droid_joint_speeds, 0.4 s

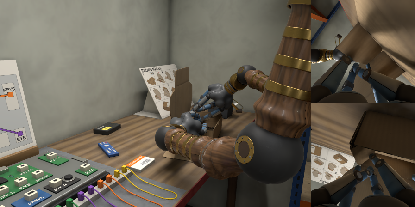R joints -70 23 94 101 9 -65 -115, 750 -218 83, 71 18 -68, 2 96 28, 0, tips 0 27 161, 36 5 190, -1 37 191, -27 3 188. L joints 73 10 -92 80 99 -48 -97, 638 -66 70, 40 -90 -14, -5 13 -99, 0, tips 0 -28 161, 31 -6 189, -1 -36 190, -32 -4 190. Torso joints 445. Base. Camera -68 725 401, 75 -62 -22, -63 -78 1

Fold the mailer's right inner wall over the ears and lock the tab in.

[0.10, 0.18, 0.07, -0.03, -0.05, -0.03, 0.24, 1.00, 0.000, -0.004, 0.005, -0.006, 0.000, -0.003, 0.001, 0.001, -0.001, -0.009, 0.000, 0.002, 0.00, 0.00, 0.00, 0.00, 0.00, 0.00, 0.00, 1.00, 0.000, 0.000, 0.000, 0.001, 0.002, 0.000, 0.000, 0.000, 0.000, 0.000, 0.000, 0.000, 0.000, 0.000, 0.000, 0.000]
